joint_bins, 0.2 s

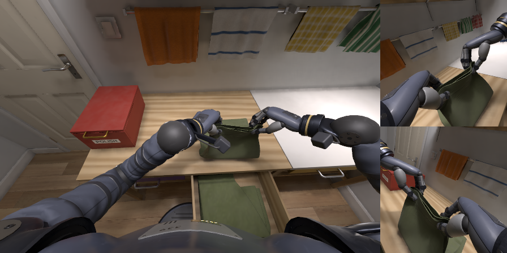R joints -15 63 22 138 83 -54 13, 402 -227 362, 14 43 -89, 84 42 34, 1, tips 16 37 125, 22 53 127, 8 52 127, -13 47 122, -28 49 110. L joints 34 5 -52 135 11 -92 49, 394 -100 360, 16 -44 -89, -86 37 -34, 0, tips 22 -47 121, 17 -62 126, 4 -54 123, -13 -51 121, -28 -54 109. Torso joints 679. Base. Head 0 52. Camera 125 0 729, 62 0 -79, 0 -100 0

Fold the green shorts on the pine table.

128 128 128 128 128 128 128 0 128 128 128 128 128 128 128 128 128 128 128 128 128 128 128 128 128 128 128 128 128 128 0 128 128 128 128 128 128 128 128 128 128 128 128 128 128 128 128 128 128 128 128 128
